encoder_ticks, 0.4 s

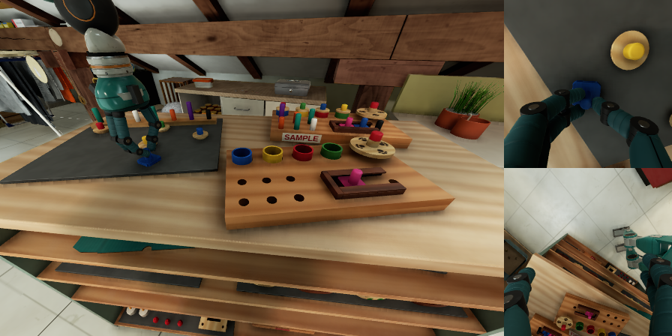R joints 94 89 -50 117 115 -106 -112, 360 -295 335, 0 1 -100, -98 21 0, 126, tips 0 -75 146, 12 74 147, -12 74 147. L joints 35 119 -67 127 -88 42 45, 237 482 45, 0 -1 -100, 93 37 0, 7, tips 0 13 146, 12 -12 147, -12 -11 147. Torso joints 472. Base. Head 46 36. Camera 169 63 239, 56 58 -59, 72 -70 0
3114,3060,1476,3379,3360,838,773,126,0,-75,146,12,74,147,-12,74,147,2450,3397,1290,3488,1047,2525,2564,7,0,13,146,12,-12,147,-12,-11,147,472,0,0,2048,2569,2457

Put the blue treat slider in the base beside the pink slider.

3114,3059,1475,3378,3360,838,772,126,0,-75,146,12,74,147,-12,74,147,2486,3427,1345,3522,1099,2592,2575,0,0,1,140,12,-3,143,-12,-4,143,472,0,0,2048,2568,2456
